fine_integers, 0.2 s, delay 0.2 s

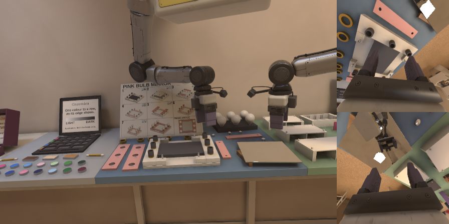R 133 -195 128, 11 -3 -99, 96 -27 11, 65. L 94 57 130, -7 -6 -100, -74 -67 9, 65. Base. Camera -643 -123 361, 88 40 -24, 40 -92 -8
13318,-19545,12822,24351,18403,1052,6539,9435,5713,12983,28006,-12355,-550,6539,0,0,0

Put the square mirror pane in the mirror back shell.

7170,-17796,8508,19908,22351,2502,5500,13050,-3093,10225,25874,-14987,-1326,5500,1,-6,0
